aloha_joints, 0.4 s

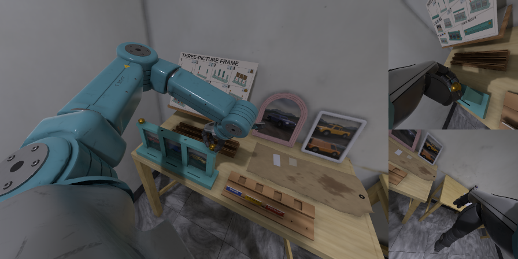R joints 66 90 -49 139 69 -73 53, 396 -334 283, 0 0 -100, 100 0 0, 96, tips 15 -12 123, 21 106 124, 4 106 125. L joints 111 52 -117 122 70 -104 148, 425 329 195, 0 0 -100, -19 -98 0, 19, tips 17 -33 123, 25 -67 125, 5 -67 123. Torso joints 317. Base. Head 51 39. Camera 119 66 604, 49 60 -63, 77 -64 0
[1.946, 0.911, -2.048, 2.126, 1.219, -1.807, 2.575, 0.20, 0.017, -0.033, 0.123, 0.025, -0.067, 0.125, 0.005, -0.067, 0.123, 1.145, 1.566, -0.848, 2.430, 1.204, -1.276, 0.917, 1.00, 0.015, -0.012, 0.123, 0.021, 0.106, 0.124, 0.004, 0.106, 0.125, 0.317, 0.000, 0.000, 0.000, 0.883, 0.688]

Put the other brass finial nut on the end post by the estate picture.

[2.049, 1.260, -2.159, 2.372, 0.819, -1.387, 1.729, 0.05, 0.017, -0.045, 0.118, 0.024, -0.061, 0.124, 0.005, -0.061, 0.121, 1.146, 1.568, -0.847, 2.431, 1.206, -1.276, 0.916, 1.00, 0.015, -0.012, 0.123, 0.021, 0.106, 0.124, 0.004, 0.106, 0.125, 0.316, 0.000, 0.000, 0.000, 0.882, 0.688]
